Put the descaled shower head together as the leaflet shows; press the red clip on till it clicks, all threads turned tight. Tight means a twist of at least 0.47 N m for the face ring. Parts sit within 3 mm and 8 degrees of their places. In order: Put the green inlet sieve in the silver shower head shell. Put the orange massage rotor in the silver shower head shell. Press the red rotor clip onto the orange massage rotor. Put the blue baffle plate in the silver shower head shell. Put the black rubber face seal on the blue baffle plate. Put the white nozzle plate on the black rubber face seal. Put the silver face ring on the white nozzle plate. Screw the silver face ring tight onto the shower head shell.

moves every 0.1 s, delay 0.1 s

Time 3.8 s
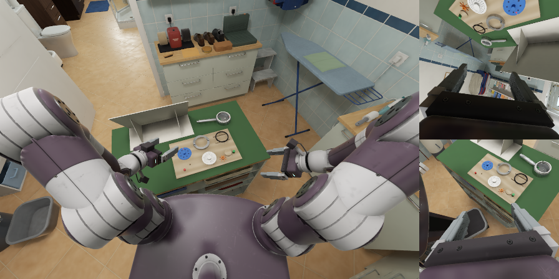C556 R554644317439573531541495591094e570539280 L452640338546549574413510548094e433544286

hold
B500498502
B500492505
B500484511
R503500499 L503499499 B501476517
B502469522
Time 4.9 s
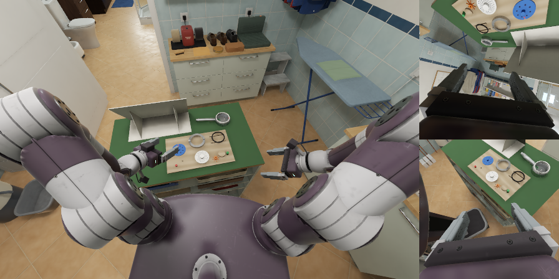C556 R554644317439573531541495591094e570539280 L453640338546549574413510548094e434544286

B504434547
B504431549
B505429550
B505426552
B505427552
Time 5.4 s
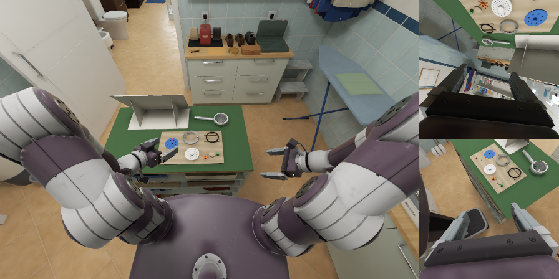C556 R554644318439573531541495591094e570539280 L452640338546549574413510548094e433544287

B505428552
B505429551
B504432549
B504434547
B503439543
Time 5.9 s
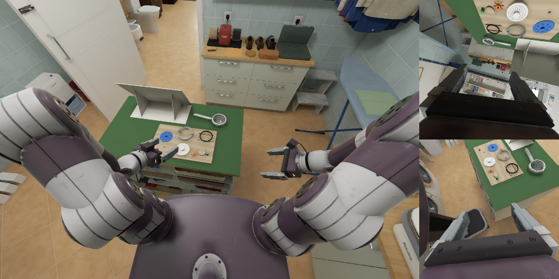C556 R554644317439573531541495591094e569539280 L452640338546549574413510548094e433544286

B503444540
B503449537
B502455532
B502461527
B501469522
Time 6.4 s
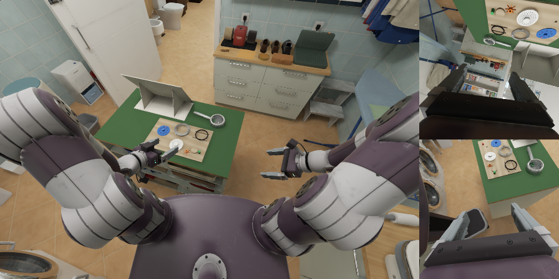C556 R553645317439573531541495591094e568539280 L452640338546549574413510548094e432544286

B501476517
B500485511
B500492506
B500495504
B501490508
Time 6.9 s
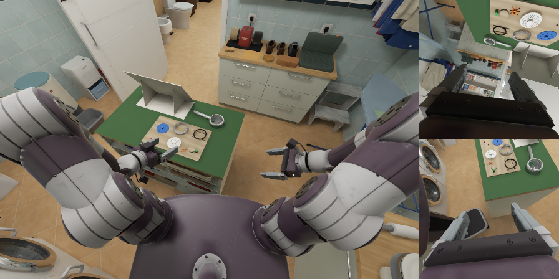C556 R553644317439573531541495591094e569539280 L452640338546549574413510548094e433544286

B502480516
B503469525
R507501500 B504460533
B505452539
B506445544
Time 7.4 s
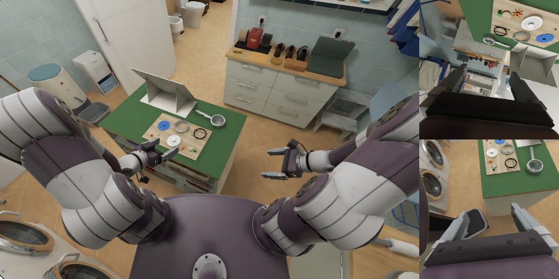C556 R554644318439573531541495591094e570539280 L453640338546549574413510548094e434544286

B506439550
B507435554
B508432556
B508431556
B508430557
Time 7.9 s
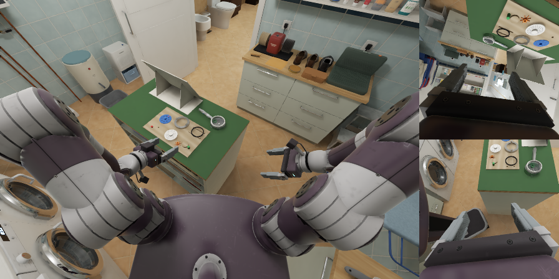C556 R554644318439573531541495591094e570539280 L452640338546549574413510548094e433544287

B508433555
B508436552
B507440549
B505447544
B504454538
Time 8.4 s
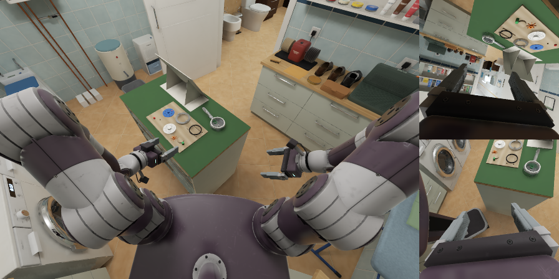C556 R553645317439573531541495591094e568539280 L452640338546550574413510548094e432544286

B504462531
B503471524
B502481516
B501490507
B503495502
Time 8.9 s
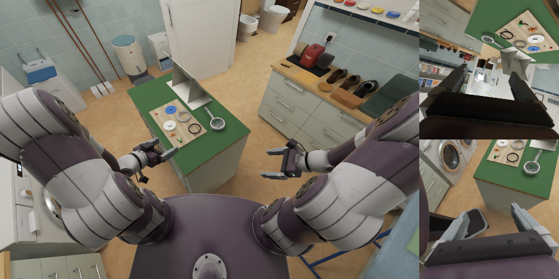C556 R553645317439573531541495591094e568539280 L452640338546550574413510548094e431544286

B508492500
B516485501
B524478502
B531472502
B537466502
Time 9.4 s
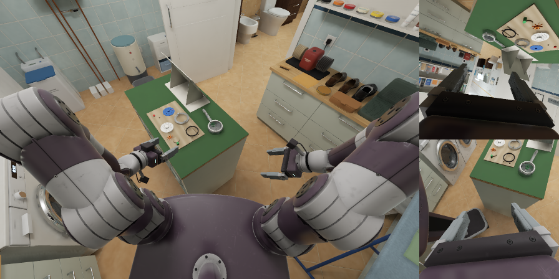C556 R554644318439573531541495591094e571539281 L453640339546549574413510548094e434544287

B542461503
B546457504
B549454504
B551453504
B551453504
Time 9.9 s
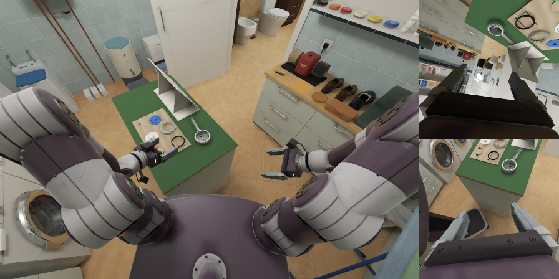C556 R554644318439573531541495591094e570539280 L452640338546549574413510548094e433544286

B550454504
B548455504
B545458503
B541462503
B535467503
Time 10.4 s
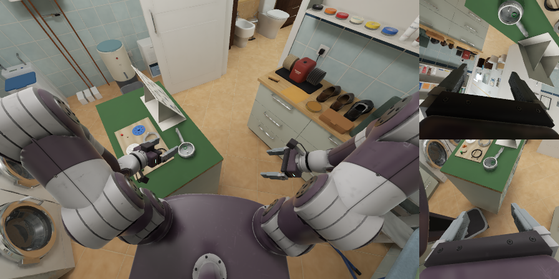C557 R553645317439573531541495591094e569539279 L452640338546550574413510548094e432544285

B529472502
B523479502
B516486501
B508493501
hold
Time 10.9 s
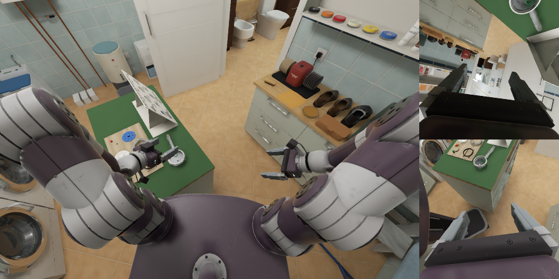C557 R553645317439573531541495591094e568539279 L452640337546550574413510548094e432544285

hold
B496504500
B492508500
B494506499
hold
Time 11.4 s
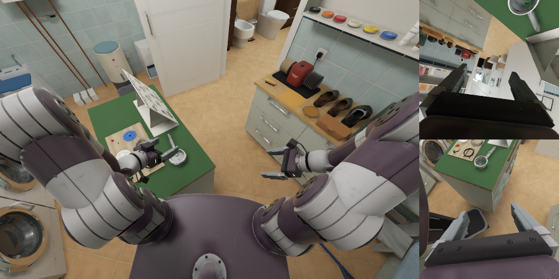C556 R554644317439573531541495591094e570539280 L452640338546549574413510548094e433544286

hold
hold
hold
hold
hold
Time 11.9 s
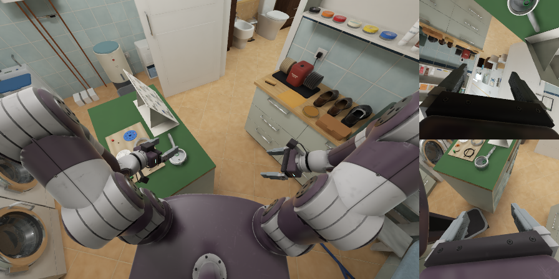C556 R554645317439573531541495591094e569539280 L452640338546550574413510548094e433544286

hold
hold
hold
hold
hold
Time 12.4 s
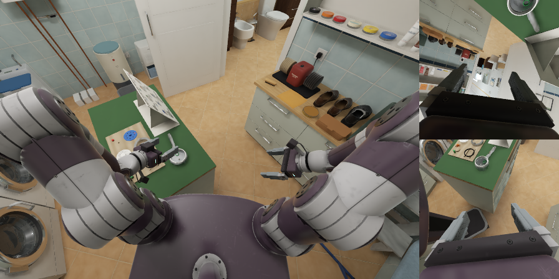C556 R554644317439573531541495591094e569539280 L452640338546549574413510548094e433544286

hold
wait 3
B498502500
B496503500
B496504500
hold
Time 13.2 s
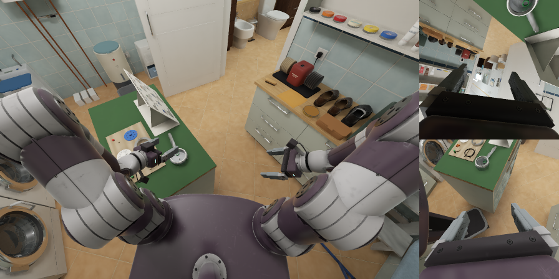C556 R554644317439573531541495591094e569539280 L452640338546549574413510548094e433544286

L499503498499501501500 B501499500
L500510496496504504500
L502517492493507507500
L501523488491509509500
L496526484490510510500
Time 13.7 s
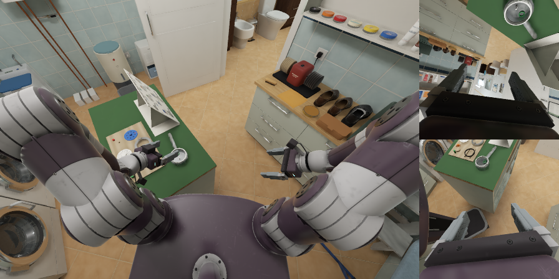C557 R553645317439573531541495591094e569539279 L452647334547559565416507554094e431545287

L494526483490511511500
L493525483490511512500
L492524484490511513500
L490523484491511513500
L488522484491511513500
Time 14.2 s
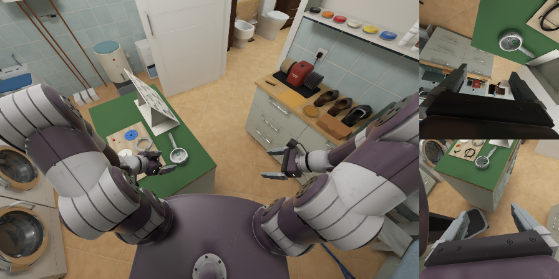C556 R554644317439573531541495591094e569539280 L448660326543579544428501570094e430547292

L485521484491511513500
L483519485492512514500
L482517486492512514500
L481516487492511514500
L479515489493511514500
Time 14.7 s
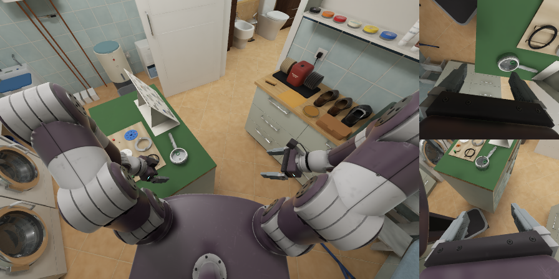C556 R554644317439573531541495591094e570539280 L440671319530593523445497584094e429549296

L477514490494511514500
L476512491494511514500
L475510493494511515500
L474508495495511515500
L473507496495512515500
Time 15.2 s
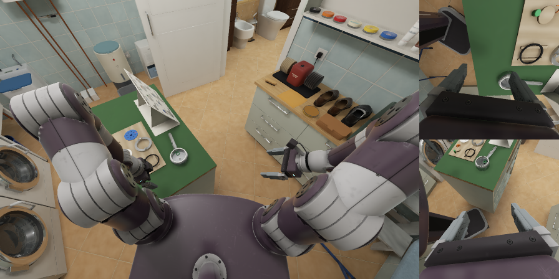C556 R554644317439573531541495591094e570539280 L427677315508599509465494593094e429552300

L473505498496511515500
L472504500496511515500
L472502502497511515500
L472501504497511515500
L472499507497511516500
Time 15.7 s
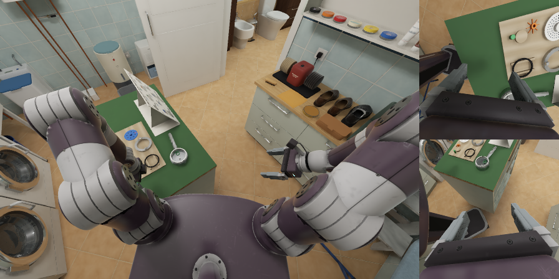C556 R554644317439573531541495591094e570539280 L412680315483599503487494599094e430555301

L472497509498511516500
L473496510499512516485
L474494512499512516500
L475492514499511516470
L476491516500511515500
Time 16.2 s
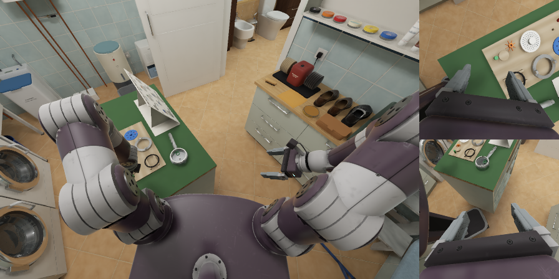C556 R554644317439573531541495591094e570539280 L397678322457590507509497600051e432559301

L478492516500510514479e502506504
L483493513500508512500e500505505
L489494509501506508500
L495496504501503504500
hold
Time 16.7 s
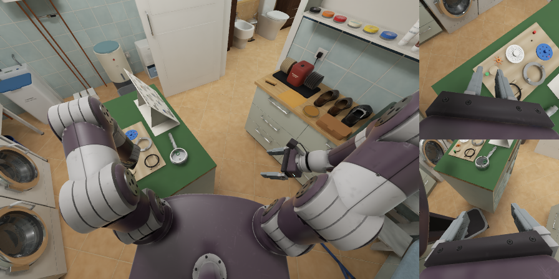C556 R554644317439573531541495591094e570539280 L390674327443581513522500597030e432561302

hold
hold
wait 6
L500499498
hold
hold
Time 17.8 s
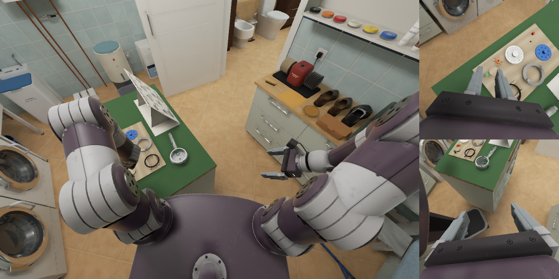C556 R554644317439573531541495591094e570539280 L390674327443581513522500597030e433561302

hold
L500508500
L500518500500502500500
L499527500500503500500
L499533499500504500500
L499536499500504500500
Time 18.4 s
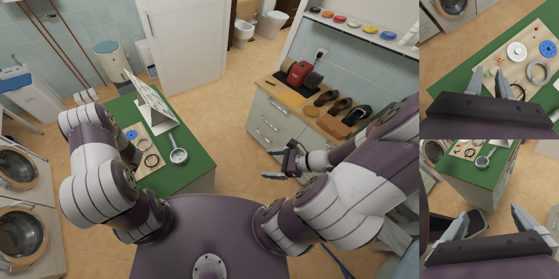C556 R554644317439573531541495591094e570539280 L389685327443581515526500597030e430571306

L499535500501504500500
L500528500501503500500
L500520499501502500500
L500510499
L500503499500501500500
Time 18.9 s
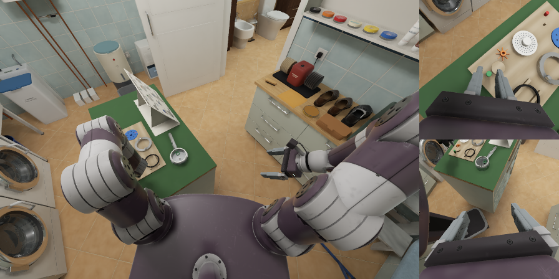C556 R554644317439573531541495591094e570539280 L389699327444581518530500595030e427583308

hold
hold
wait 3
L501508501
L502516502
L502519502
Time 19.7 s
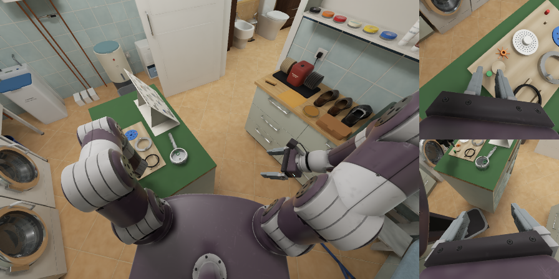C556 R554644317439573531541495591094e569539280 L389701328444581518530500595030e427587310

L501518501
L501517500
L501514499
L501508499
hold
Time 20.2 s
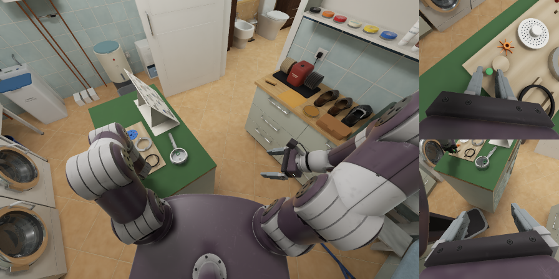C556 R554644317439573531541495591094e570539280 L389710328444581518530500595030e426595312

hold
L500499500500500500470
hold
hold
L500499499
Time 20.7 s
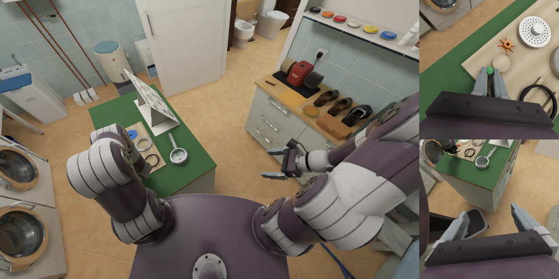C556 R554644317439573531541495591094e570539280 L389710329444581518530500595015e426595312

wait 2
L500488499
L501475500
L505465502500502500500
L512462507500506500500
L525473515500511500500
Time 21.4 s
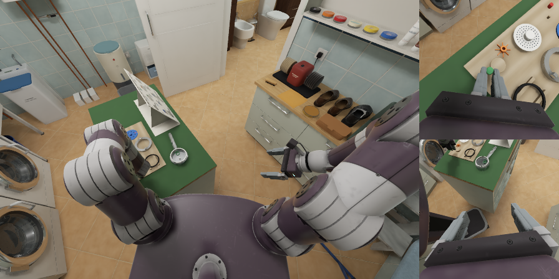C556 R554644317439573531541495591094e570539280 L391699329444581519533500595015e429582309

L537487523500516500500
L543497527500518500500
L545499529500519499500
L545500528500519499500
L545500528500520499500
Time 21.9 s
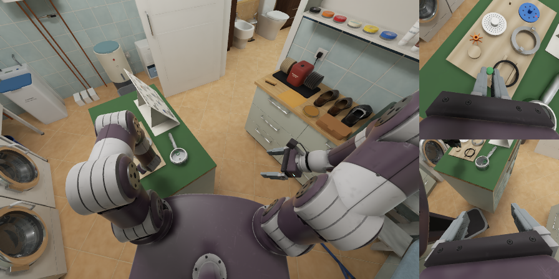C556 R554644317439573531541495591094e569539280 L411694342452581534558501581015e443579312

L546500527501520499500
L546499527501520499500
L546500527500520499500
L545501526500519499500
L541504524500517499500
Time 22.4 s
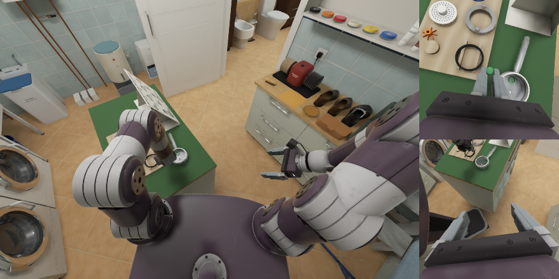C556 R554644317439573531541495591094e569539280 L435695357466581548583501556015e456580315

L534508520500515499500
L521514512500510499500
L509518504
L502512499
L500504498
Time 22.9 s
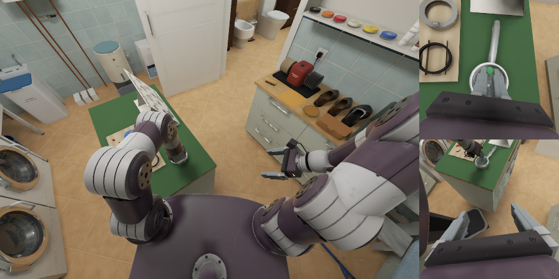C556 R554644317439573531541495591094e569539279 L447701363475581553591500542015e460587317

hold
hold
hold
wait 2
L501500503
L503501506
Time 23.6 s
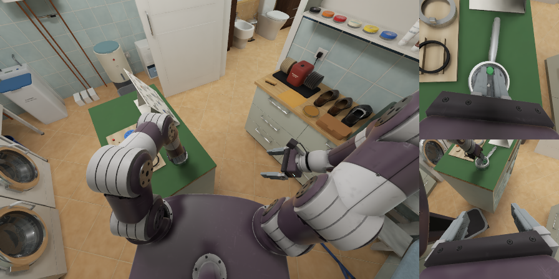C556 R554644317439573531541495591094e569539280 L447702363476581553591500541015e460587317

L503501505
L501501502501500500500
L499505499
L499511498
L499514499
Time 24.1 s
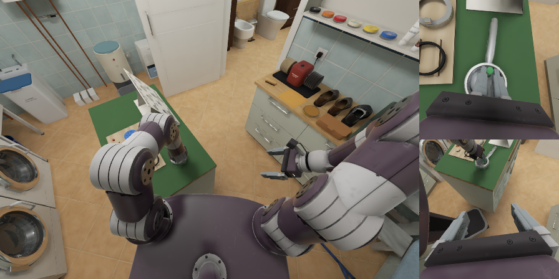C556 R554644317439573531541495591094e569539280 L448704365476581554591500541015e460591319

L500515499
L500511499
L500507499
L500503499
hold
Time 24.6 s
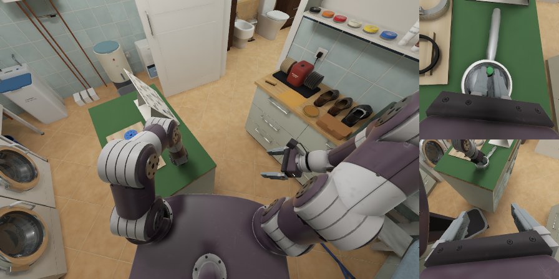C556 R554644317439573531541495591094e569539279 L448710366476581554591500541015e461596320

hold
hold
L499501498
hold
hold
L499501497
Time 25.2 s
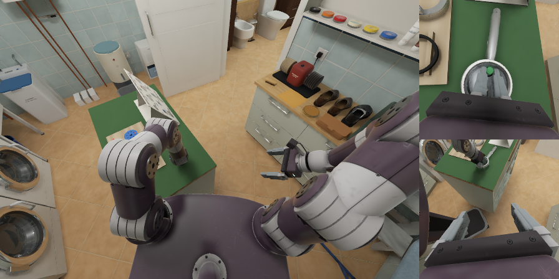C556 R554644317439573531541495591094e569539280 L448710365476580555591500541015e461596320

hold
L499502498
L499504498
L499506498
hold
L500506498
hold
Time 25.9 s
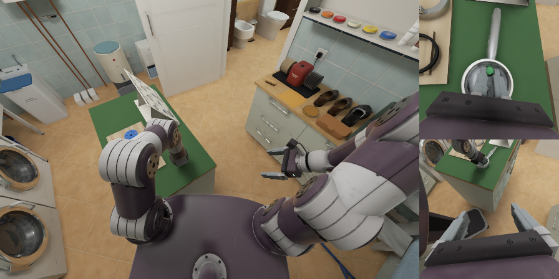C556 R554644318439573531541495591094e569539280 L448710366475580555591499542015e461597320

hold
L499503498
L500502498
L500502499
hold
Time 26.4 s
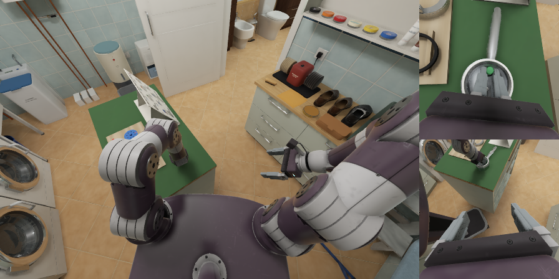C556 R554644317439573531541495591094e569539280 L448711365475580555591500542015e461597320

L500503499
hold
hold
L500504499
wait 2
L500503499
L500502499
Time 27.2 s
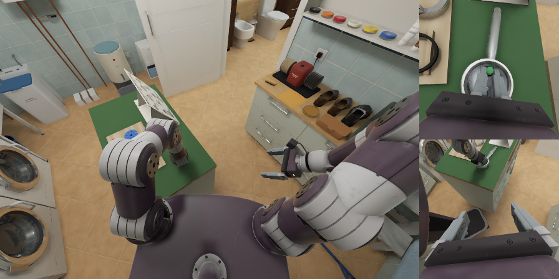C556 R554644318439573531541495591094e569539280 L449711366475580555591500542015e461597320

L500503499
L500504499
hold
hold
hold
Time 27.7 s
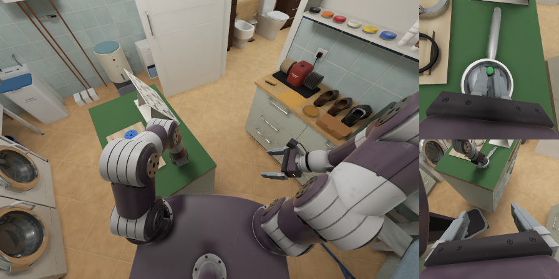C556 R554644318439573531541495591094e569539280 L449711366475580555591500542015e461597320

L500498499
L500491499
L500485500
L499483499
L499483498
L499486498
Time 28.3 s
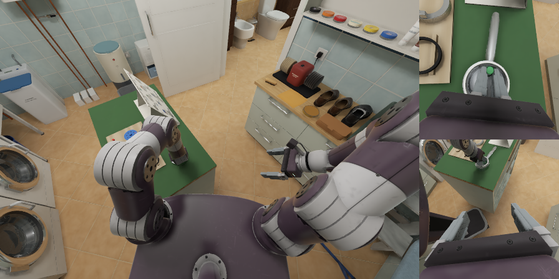C556 R554644317439573531541495591094e569539279 L449705365476581554591500541015e460590318

L499492499
L499497499
hold
hold
hold
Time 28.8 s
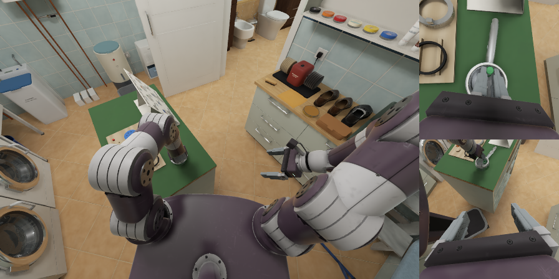C556 R554644317439573531541495591094e569539280 L448702365476581554591500541015e460588318

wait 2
L500500500499500500500
L500503501
L500511500
L500517499
L500518499
L500514499
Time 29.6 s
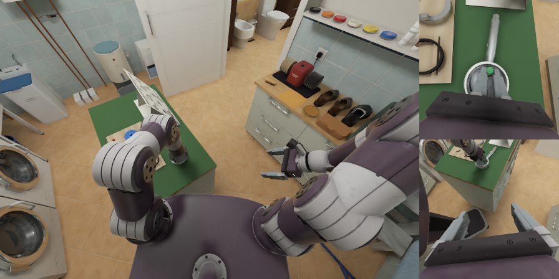C556 R554644317439573531541495591094e569539280 L449707365475581553591500541015e461594320

L500507499
hold
L499499498
hold
hold
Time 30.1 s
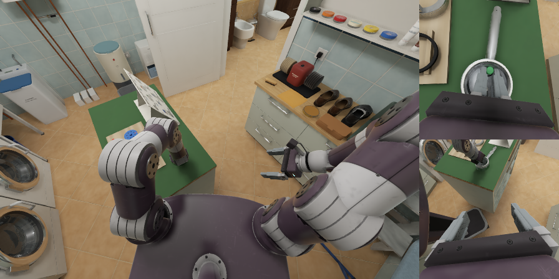C556 R554644317439573531541495591094e569539280 L449710365476581553591500541015e461596320

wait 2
L499500499
hold
L499501499
L500502499
L500504499
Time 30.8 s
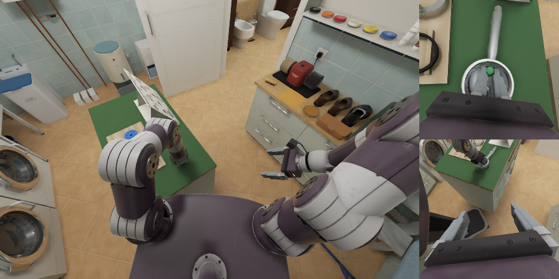C556 R554644317439573531541495591094e569539280 L448711365476581553591500541015e461597320

hold
hold
hold
L499500499500500500510
L499500499500500500505
hold
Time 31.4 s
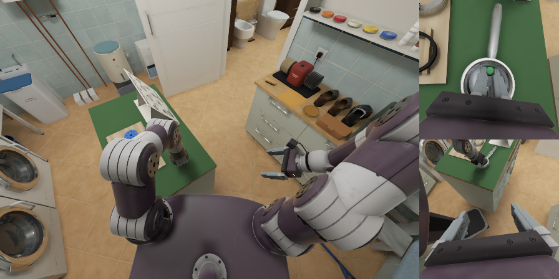C556 R554644317439573531541495591094e569539280 L448712365476581553591500541025e461597320

L500499499
L500497499
L500487499
L499475499
L495464498500499500500
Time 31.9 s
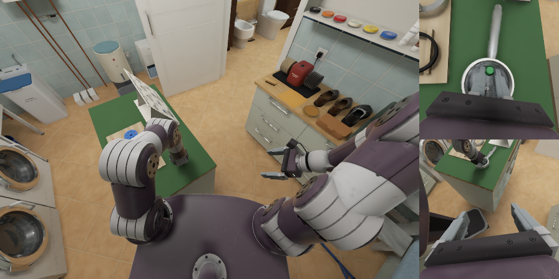C557 R554644317439573531541495591094e569539279 L449708365476581553591500541020e461592319

L488461497500497500500
L471473492500491500500
L454489487500486500503e476489499
L444500485500483500500e471498502
L443503484499482500503e470502501
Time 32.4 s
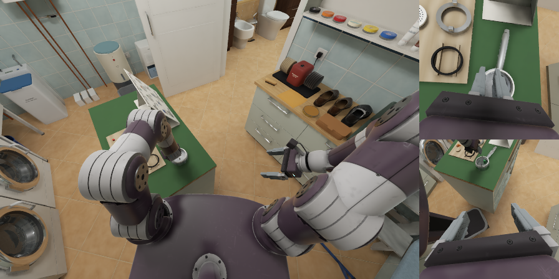C556 R554645317439573531541495591094e570540280 L434696361469581549584500554023e451582316

L443504483500482500500e469503499
L444502482500482500500
L444503482500482501500
L444503482500482501503
L444503483500482501500
